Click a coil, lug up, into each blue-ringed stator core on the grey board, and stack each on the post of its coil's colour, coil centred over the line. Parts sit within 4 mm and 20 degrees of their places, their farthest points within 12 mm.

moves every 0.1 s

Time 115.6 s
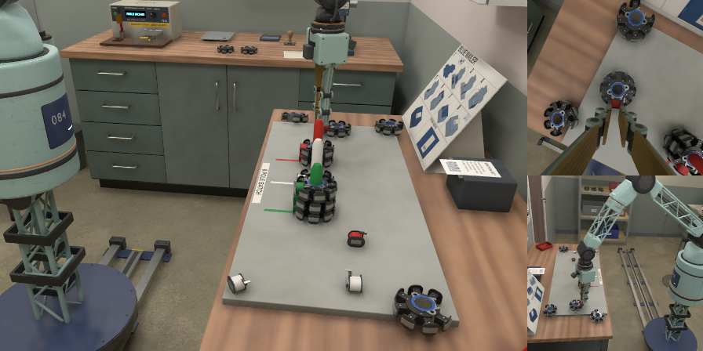C528 R540612567500600500521500402010e472431559

R511502503
R508504502
R504506501
R502508501
R502509501
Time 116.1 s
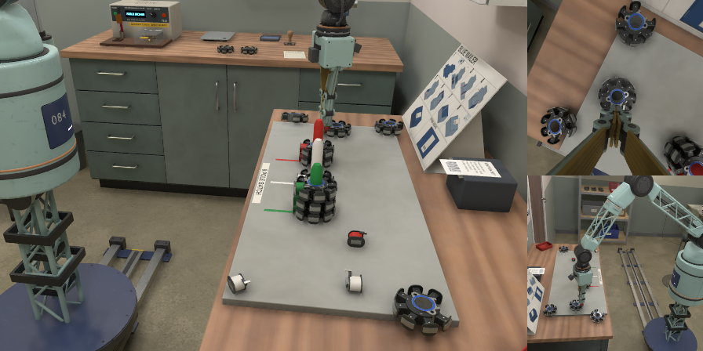C528 R543615568500600500521500402000e474434560

R502511501
R503514501
R503515501
hold
R502510501
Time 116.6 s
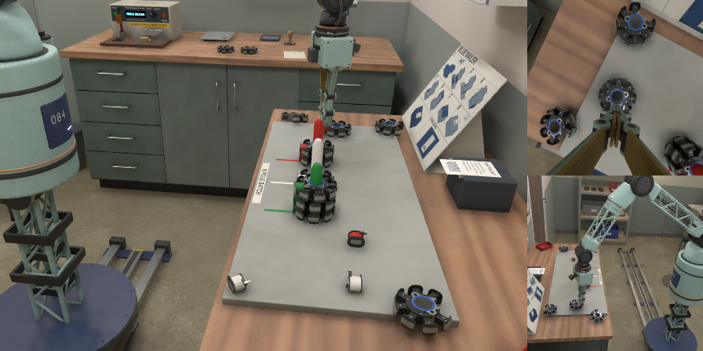C528 R543615568501600500521500402000e474435560

R500501500
R501494500
R503490501500500500540
R508491502500500500540
R514497503500500500540
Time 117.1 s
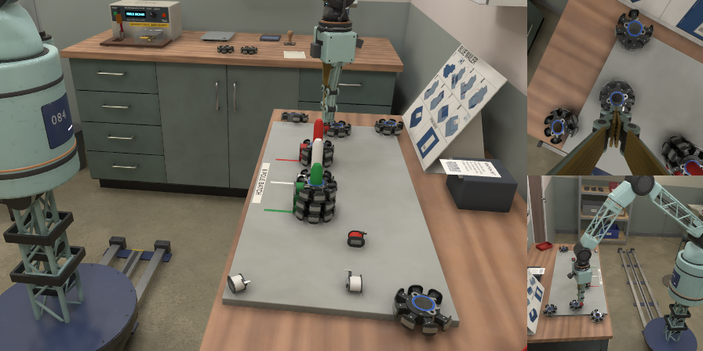C528 R545612568500600500521500402001e473433560

R517501503500500500540
R517501504500500500540
R513500503500500500540
R506500501500500500540
R501500500500500499540
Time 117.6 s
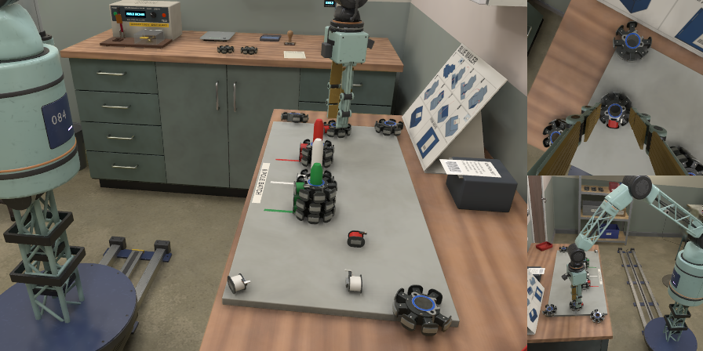C528 R552612570499600500521500402072e476438560

R500500500500500499534
hold
R500500500
R500501500
R500505500500499500500
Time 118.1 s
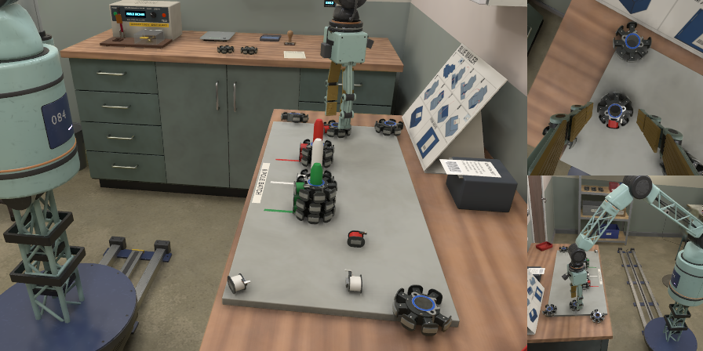C528 R551612570500600500521500402099e476437560

R500511501
R500516501
R500517500
R500513499
R500506500501499499460
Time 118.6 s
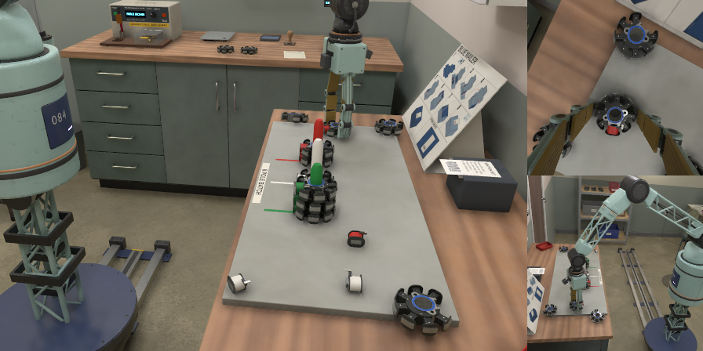C528 R552619570499600500522500402099e479442561

R500502500501499499460
R500500500500500500460
R500500500500500500460
R500500500500500500490
R500500500500500500490
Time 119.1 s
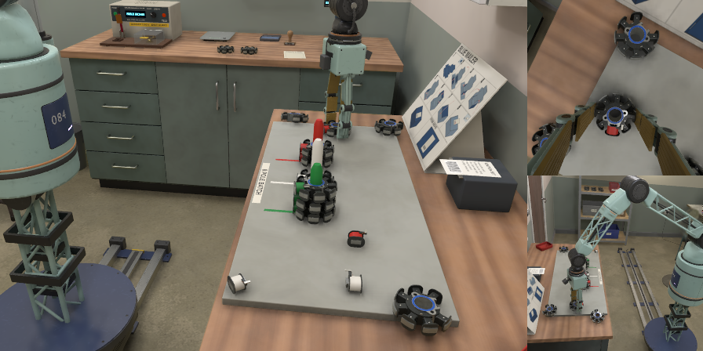C528 R551620570500600500523500403086e479442561

R501500500500500500490
hold
R500497500
R500491500
R499481498500501500500
R497468493500502500500
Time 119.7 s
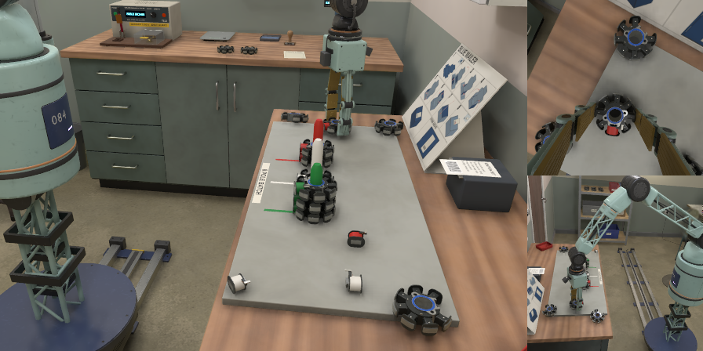C528 R552616569500600500522500402086e477440560

R493457483500503500500
R488450470500506501500
R484452458500508501500
R480459449500510502500
R477467443500512502500
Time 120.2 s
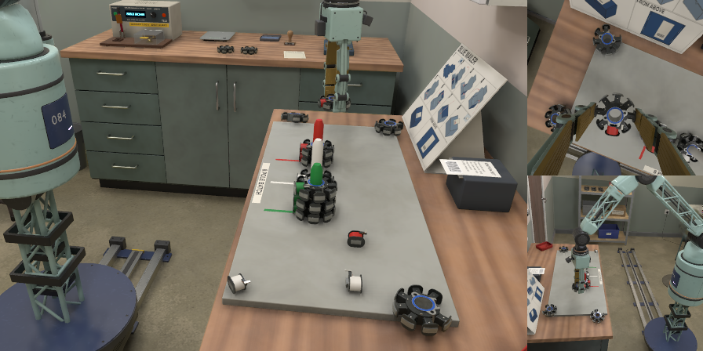C528 R545593552502600501510500401086e465420549

R476479439499512502500
R477490441499511502500
R480498447499511502500
R483502457499509502500
R488505471498506501500
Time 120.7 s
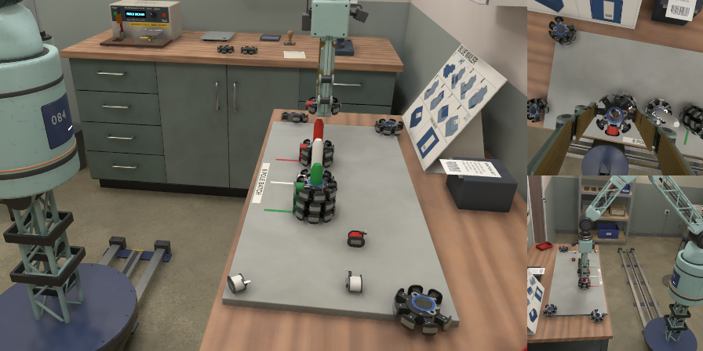C528 R533587524501600502490502400086e458412531

R493507484498503501500
R498504493
hold
R500500500
hold
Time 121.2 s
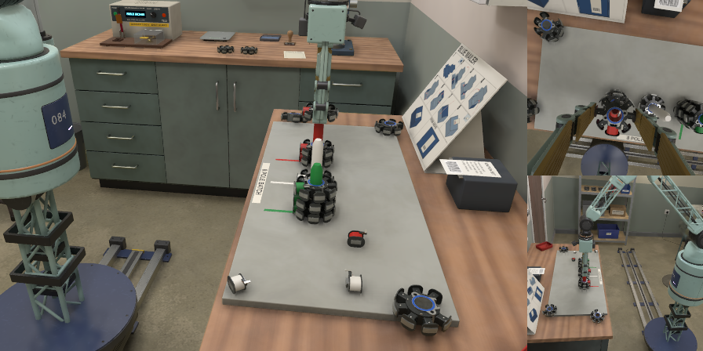C528 R532589520500600500488500401086e458412529

R500501500
R500504500
R499510500
R499517500
R500523500
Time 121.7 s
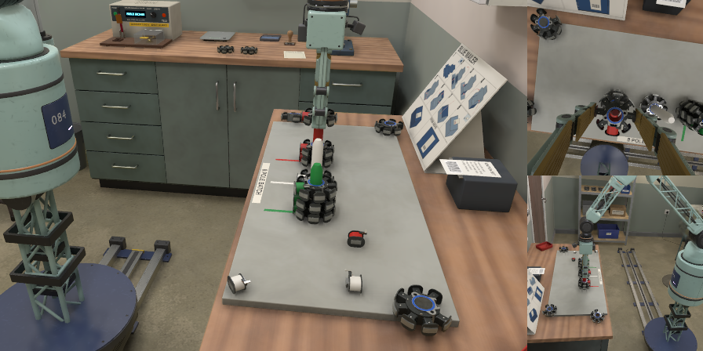C528 R531593520500600500488500401086e460415528

R500528500
R500527500
R500522500
R500515500
R499508500
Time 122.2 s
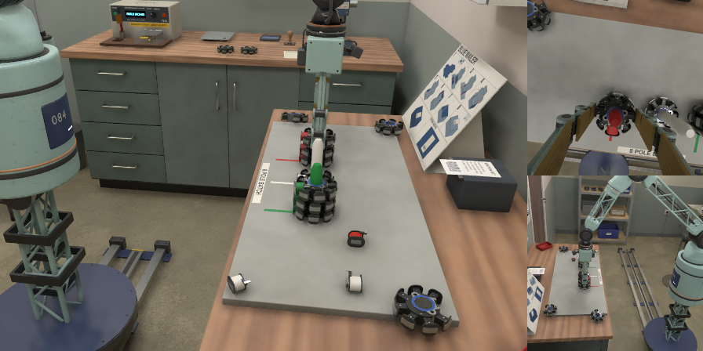C528 R532606520500600500488500401086e467423528

R499505500500499500510
R500502500500499500509
R500501500500500500500
hold
hold
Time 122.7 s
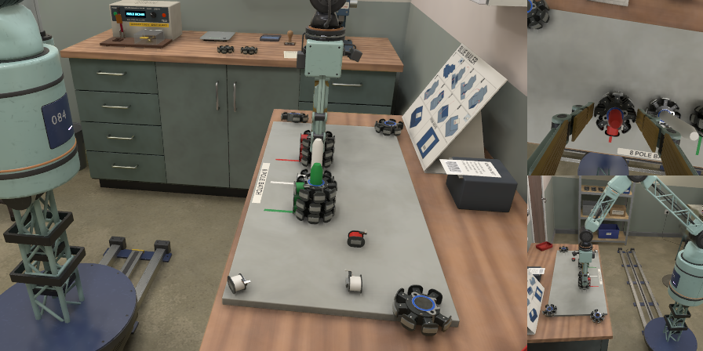C528 R531607520500600500488500401095e467424527

hold
R500498500
R500492500
R500482500
R500469500
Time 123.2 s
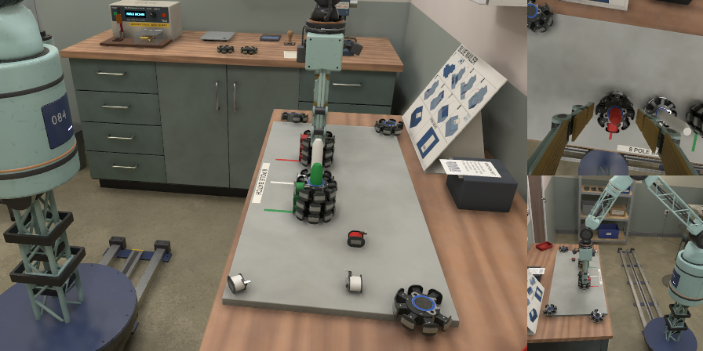C528 R531602520500600500488500401095e465421528

R498462498500500500460
R496463493500499500460
R491473485500499501460
R484486474500498501460
R477494462500496501461
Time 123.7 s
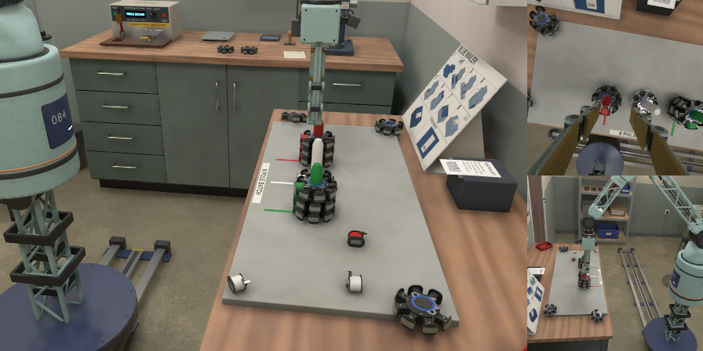C528 R526588512501600500491500400061e456410525

R474499450500495501500
R474501443500495501500
R476504440500495501500
R479509439500494501500
R483515437499494501500
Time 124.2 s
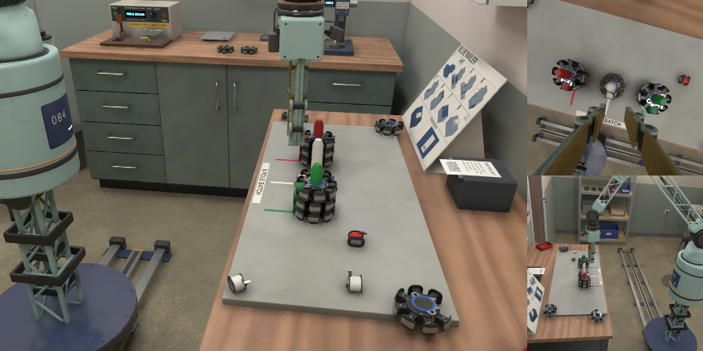C528 R513590481500600502502502400043e449409505

R488519439498495500500
R492520446498496500500
R495518456498496500500
R499512470
R499507483498499500500
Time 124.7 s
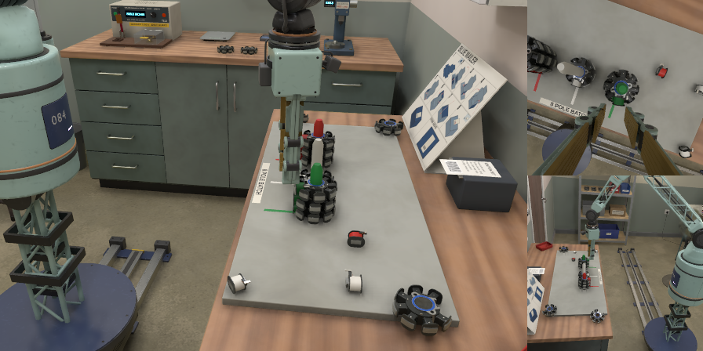C528 R510599457500600502508502400043e449417487

hold
R501501499
hold
hold
R500504499
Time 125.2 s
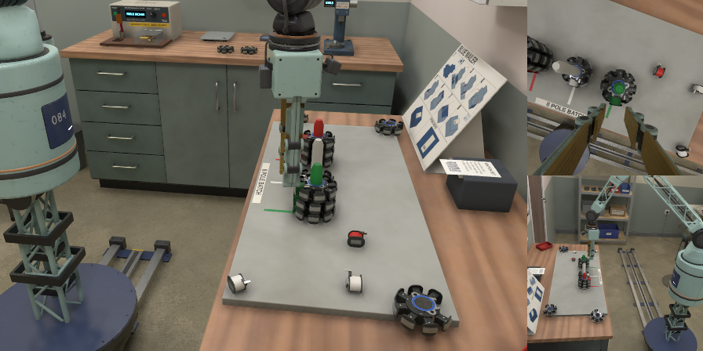C528 R510599457500600500508500400043e450417486

R500509500
R500515500
R500518500
R500514500
R500508500500500500460
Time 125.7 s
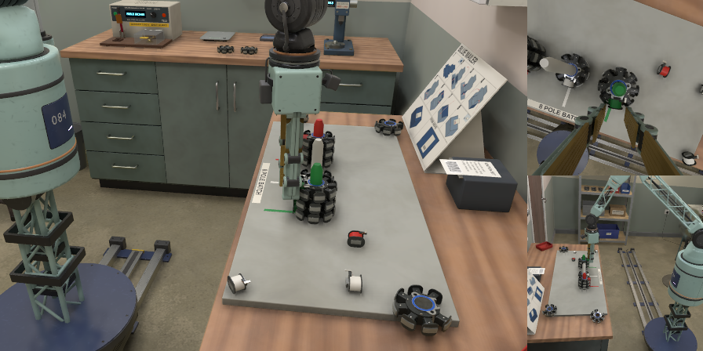C528 R510607457500600500508500400043e453422485

R500502500500500500460
R500501500500500500460
R500501500500500500468
hold
hold
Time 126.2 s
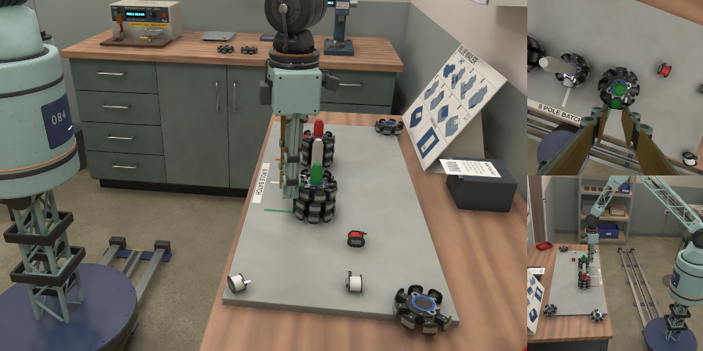C528 R510607457500600500508500400030e453423485

hold
R500500501500503500500
R500500503500506500500
R500500505500510500500
R500500506500512500500
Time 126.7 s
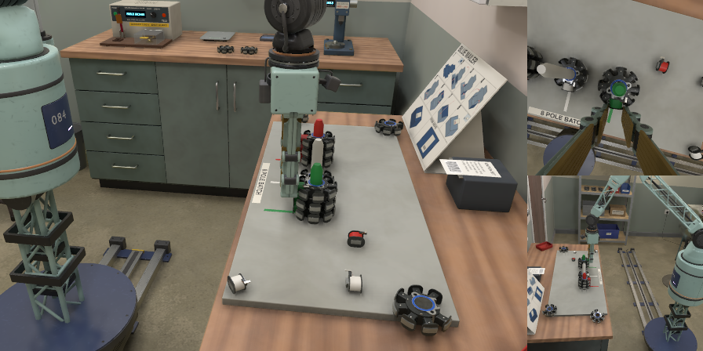C528 R510607458500600500497500400030e453422485

R500500506500510500500
R500500504500508500512
R500500502
hold
hold
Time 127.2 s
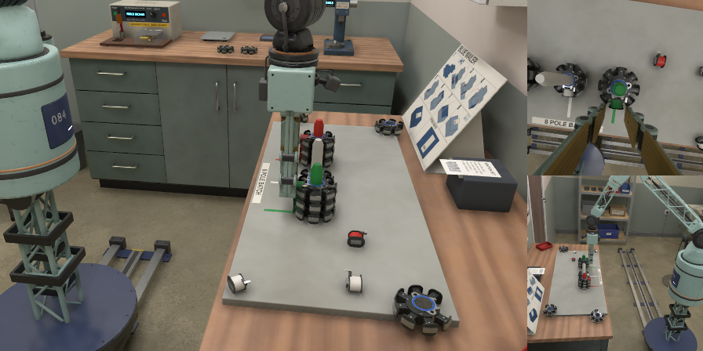C528 R510607459500600500488500401043e454422487

hold
R500494500
R500486499
R499476493
R499471484500500500540
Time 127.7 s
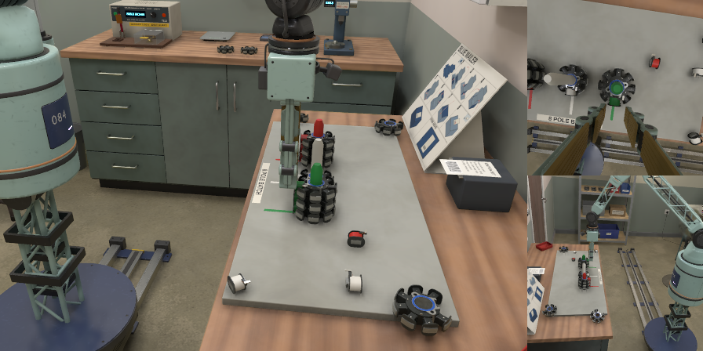C528 R510600457501600500488500401043e451418487

R499477469500499500540
R501487455500499501540
R505496444501499501540
R509500438500498500540
R513502437499498500528
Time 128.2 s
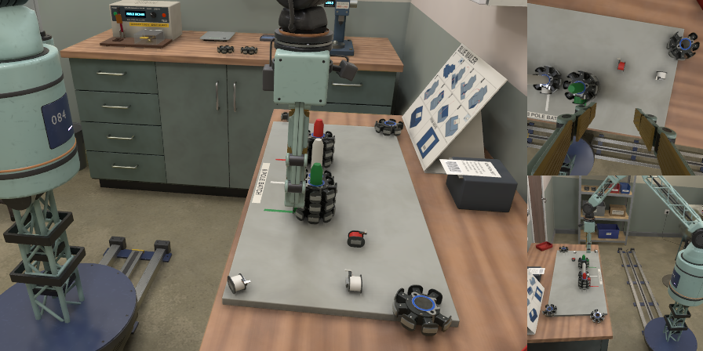C528 R512594431500600501491501400093e446420475

R519504439499498500500
R526508444
R532512447498498499500
R539518452
R544522456497498498500
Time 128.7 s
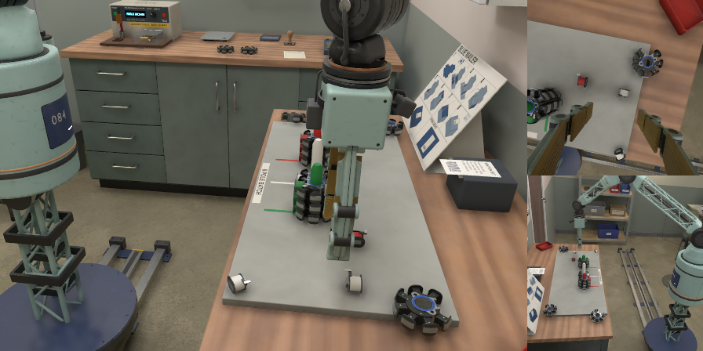C528 R528600403498600503493503400099e452442458

R546524463497498498500
R547524468497498498500
R546522474
R543518479497499497500
R539514484
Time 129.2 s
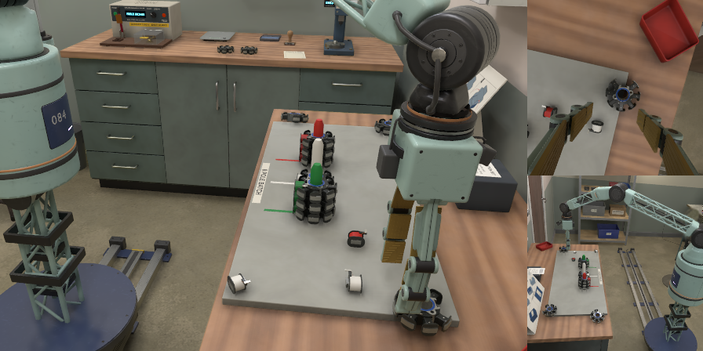C528 R550609388498600502496502400099e463476451

R530511489498499497500
R521508493
R511503497
R505502499
hold
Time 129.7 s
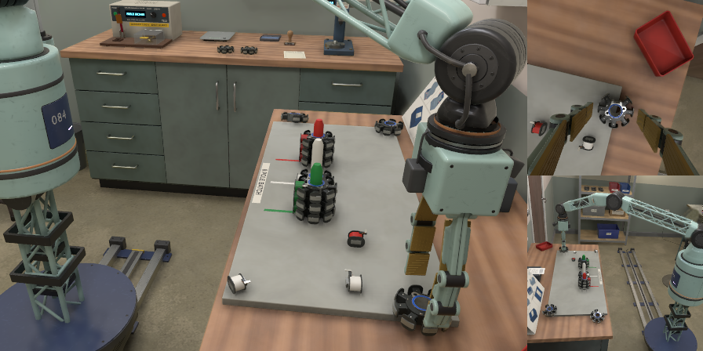C528 R558612385500600501497501400099e467491450

hold
hold
hold
hold
R501500499
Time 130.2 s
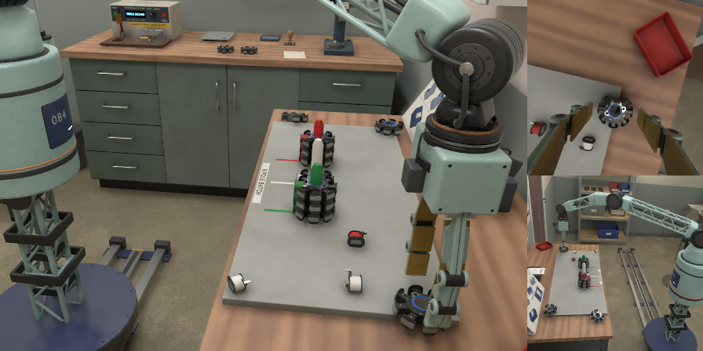C528 R558612385500600500497500400099e467489450

hold
hold
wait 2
R500504501
R499509501
R500515500
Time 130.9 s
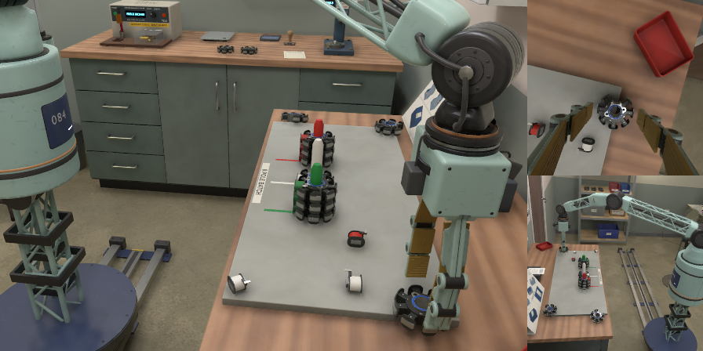C528 R558614385500600500497500400099e467491450

R500517499
R500514500
R500509500
R500503500
hold
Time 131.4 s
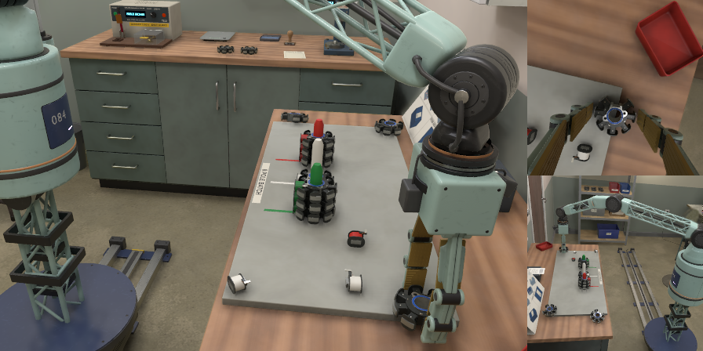C528 R558620385500600500497500400099e467495449

hold
R500499500500500500460
R500500500500500500460
R500500500500500500460
R500500500500500500460
